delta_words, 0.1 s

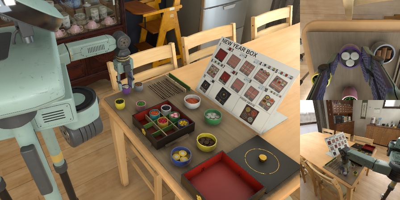R -148 743 1119, 0 100 0, 84 0 55, 45. Base. Camera 1523, -2 60 80, 100 3 0

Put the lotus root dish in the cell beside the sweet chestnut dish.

R right 6 up 39 near 9 tipaway 0 close 8 B500500500
